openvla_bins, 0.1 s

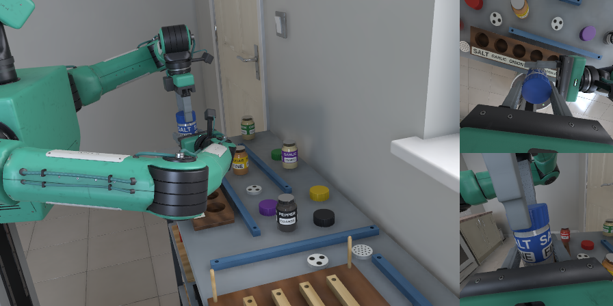R -127 -55 1311, -49 -29 82, 87 -25 43, 53. L -125 -108 1271, 9 92 39, 36 34 -87, 53. Base. Camera 639, -9 -92 -38

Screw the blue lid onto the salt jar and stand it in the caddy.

128 128 128 128 128 128 115 128 128 128 132 160 141 99 128 128 128
